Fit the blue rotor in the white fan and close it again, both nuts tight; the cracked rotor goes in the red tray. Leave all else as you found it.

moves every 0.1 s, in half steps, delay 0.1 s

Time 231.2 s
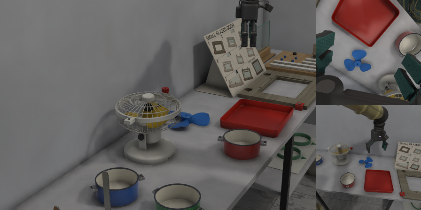C522 R585625696499600500486500401112e633530591

hold
R500496500
R500484500e500484500
R500470500e500468500
R500456497e500460500
R500448497e503458497
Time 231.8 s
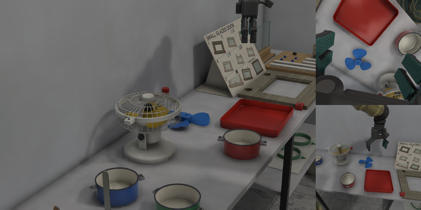C522 R585620696499600500486500401112e633526591

R500450500e503458497
R502458499e500460500
R500462500e500460500
R499462498e500460500
R500460497e500460500
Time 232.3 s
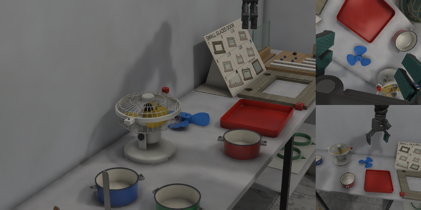C522 R585608696499600500486500401112e633515591

R502458499e500460500
R500460500e500460500
R500462500e498460501
R500468500e498460501
R500478497e497466503
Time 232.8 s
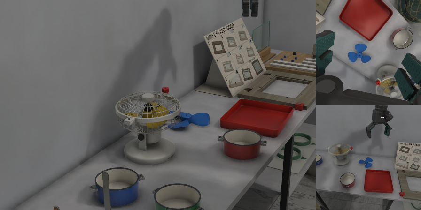C522 R585597696499600500486500401112e633504591

hold
R500498500
hold
hold
hold
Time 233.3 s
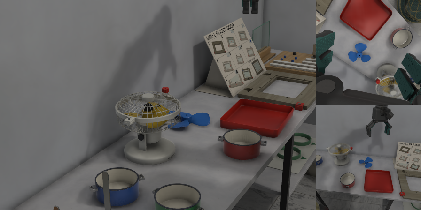C522 R586595696499600500486500401112e633500591

B499500498
B496500486
B492500468
R507498502 B488501454
B486501448
R504498499 B487501452
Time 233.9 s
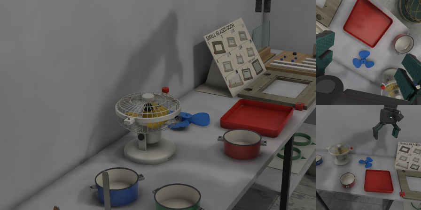C522 R608595704499600500476500403112e645500595

B491500464
B495500482
R493500499
R493500499
hold
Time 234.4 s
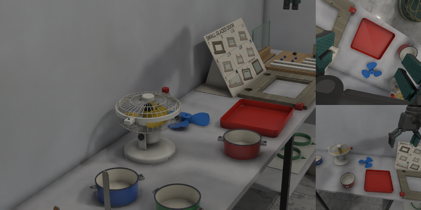C522 R626595708499600500467500406112e652500596

hold
R489498494500502500500e470506490
R470498490500506500500e442514477
R440504479500520500500e422522470
R422512470500538500500
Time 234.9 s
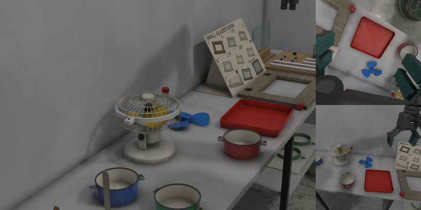C522 R623595707499600500465500406112e646501594

R412520467500560500500
R407526466500578500500
R406530465500584500500e420538469
R409528467500580500500e469516484
R418526469500580500500e491504495
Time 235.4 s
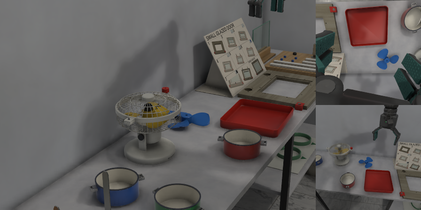C522 R598601698500600501419500442112e620511584

R419528470499580502500e497502500
R412530470500580503500e496502505
R410530469502580501500e494502505
R415528467500580500500e491504508
R416528468500580503500e490506513
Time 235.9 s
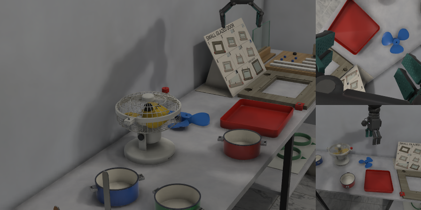C522 R575609690500600501401500514112e616513583

R415530469500580503500e481512508
R414532471500580503500e472516506
R415534469502580501500e475514513
R416532471500580500500e480512520
R416534471500580503500e472518516
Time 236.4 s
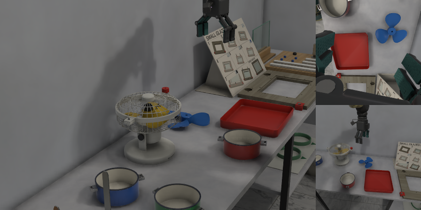C522 R551618681501600501439500579112e609517585

R416534471500580503500e469522511
R416536468502580501500e471520518
R418538469502580501500e468524518
R418540472500580503500e462530516
R420542473500572503500e459534514
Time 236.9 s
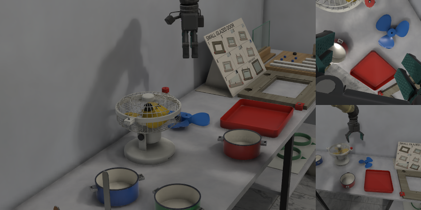C522 R528628673501600501511499599112e600524589

R424544474502556501500e459534514
R437544477502538501500e461534505
R460536487500520503500e469528501
R482522494499506502500
R496508499
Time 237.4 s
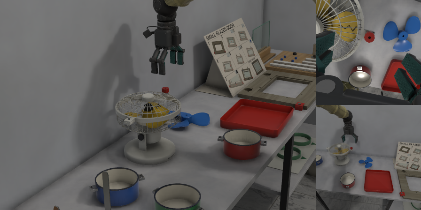C522 R510640667501600500555499584112e589533590

hold
hold
hold
R499506502500500500460
R496518505500500500460
R494532508500500500460
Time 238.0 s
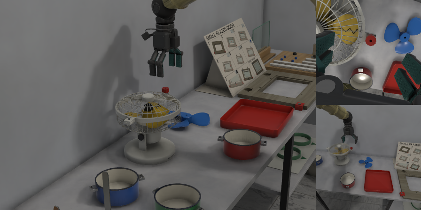C522 R509642667500600500555500584110e588534591

R494540508502500501460
R496540505502500501463
R500534500
R500526500
R500520500
